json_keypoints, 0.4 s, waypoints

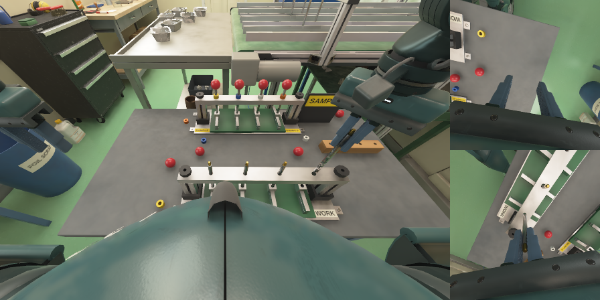R 302 -233 253, 0 0 -100, 71 71 0, 9. L 311 371 232, 0 0 -100, 0 100 0, 45. Base. Head 0 52. Camera 105 0 477, 62 0 -78, 0 -100 0
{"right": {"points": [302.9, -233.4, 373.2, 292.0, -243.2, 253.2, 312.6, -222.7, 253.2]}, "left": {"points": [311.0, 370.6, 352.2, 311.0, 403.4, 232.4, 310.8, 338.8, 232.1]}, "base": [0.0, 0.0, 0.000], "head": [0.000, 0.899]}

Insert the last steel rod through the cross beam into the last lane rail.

{"right": {"points": [302.4, -233.3, 363.6, 294.8, -240.0, 243.6, 309.0, -225.8, 243.6]}, "left": {"points": [310.9, 370.7, 352.2, 310.9, 403.5, 232.4, 310.7, 338.8, 232.1]}, "base": [-0.1, -0.1, 0.000]}
